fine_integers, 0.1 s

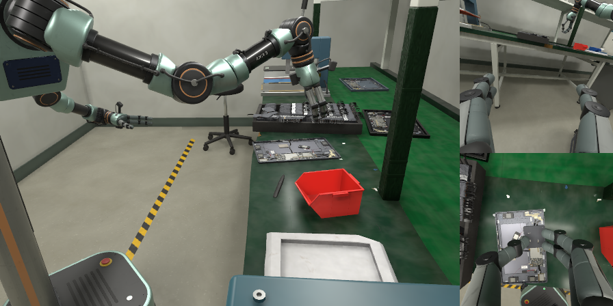R 683 -467 894, 25 -18 -95, -59 -81 -1, 19, tips 0 -19 144, 12 16 146, -12 16 146. L 480 347 708, 51 -86 -9, -85 -51 14, 126, tips 0 75 145, 12 -74 147, -12 -74 147. Camera -78 -1029 1191, 56 72 -41, 78 -63 -4
68251,-46747,89409,28650,-9419,4534,1859,0,-1930,14430,1152,1640,14604,-1151,1639,14621,47981,34735,70780,17064,-8215,14321,12610,0,7515,14544,1151,-7410,14652,-1152,-7410,14652

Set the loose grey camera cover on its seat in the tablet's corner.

68228,-46760,87306,28648,-9418,4547,375,0,-1610,14323,1151,1345,14517,-1151,1435,14534,47984,34820,68759,17067,-8225,14333,12610,0,7516,14543,1151,-7410,14652,-1152,-7410,14652
